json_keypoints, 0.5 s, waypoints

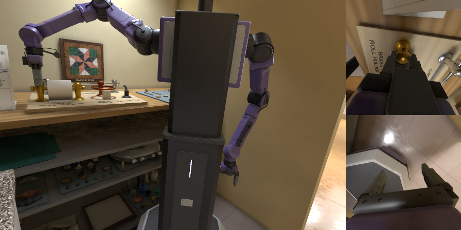R 199 -242 420, 0 0 -100, 0 -100 0, 94. L 19 739 959, 0 0 -100, 80 60 0, 41. Base. Camera -774 35 1082, 96 7 -27, 10 -99 7
{"right": {"points": [198.8, -242.2, 539.7, 198.9, -185.2, 419.7, 198.9, -299.2, 419.7]}, "left": {"points": [18.4, 739.3, 1079.3, 42.9, 757.5, 959.3, -5.5, 720.8, 959.3]}, "base": [0.0, 0.0, 0.000]}

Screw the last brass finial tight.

{"right": {"points": [198.9, -242.3, 539.6, 198.9, -185.3, 419.6, 198.9, -299.3, 419.6]}, "left": {"points": [18.0, 739.2, 1079.1, 21.9, 748.8, 959.1, 14.5, 729.3, 959.1]}}
